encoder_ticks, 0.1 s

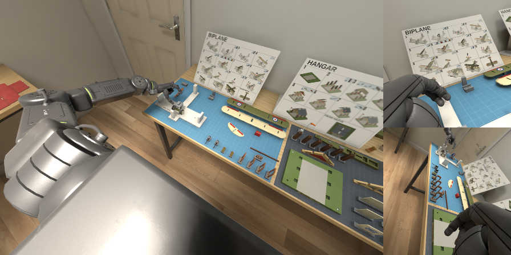R joints 80 114 -86 113 126 -68 -70, 300 -447 1044, 0 0 -100, 50 86 0, 28, tips 12 12 105, 13 67 105, 5 37 62, -9 34 55, -18 33 50. L joints 14 74 -35 88 129 -23 -28, 517 393 915, 19 -52 -83, -97 0 -22, 60, tips 13 -4 105, 20 -77 106, 5 -77 105, -8 -33 55, -18 -33 50. Torso joints 772. Base. Head 32 56. Camera 111 38 1430, 47 30 -83, 54 -84 0
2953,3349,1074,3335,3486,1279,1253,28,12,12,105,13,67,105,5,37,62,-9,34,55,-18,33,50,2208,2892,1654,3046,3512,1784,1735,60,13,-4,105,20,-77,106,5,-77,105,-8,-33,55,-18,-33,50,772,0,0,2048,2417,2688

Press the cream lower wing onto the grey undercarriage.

2953,3349,1074,3334,3486,1279,1252,28,12,12,105,13,67,105,5,37,62,-9,34,55,-18,33,50,2418,2931,1496,3174,3176,1796,2148,54,13,-11,105,20,-74,106,5,-73,105,-8,-34,55,-18,-33,49,772,0,0,2048,2417,2688
